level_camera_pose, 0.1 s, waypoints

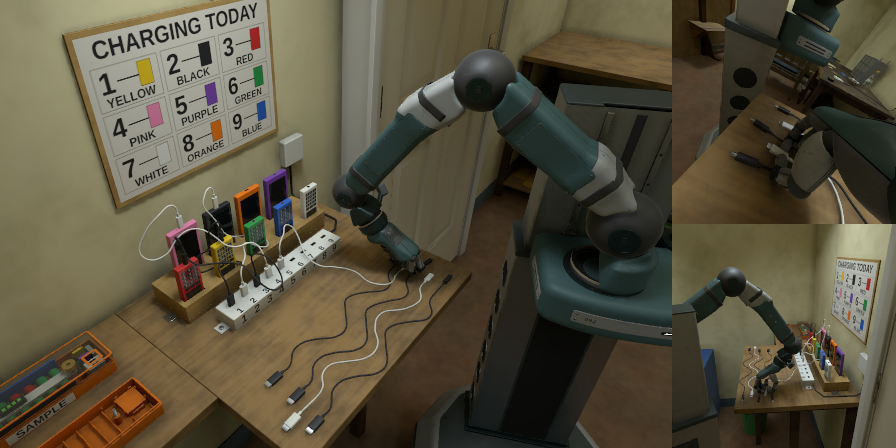R 163 751 859, 19 96 20, 72 0 -70, 0, tips 18 35 106, 19 56 108, 7 45 63. Base. Camera 749, 0 59 81, 100 0 0
R541688465519596520572500430000t500500500i500500500m500500500 B500500500

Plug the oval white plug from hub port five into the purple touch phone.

R540680464519596520572500431000t500502499i500496498m500500501
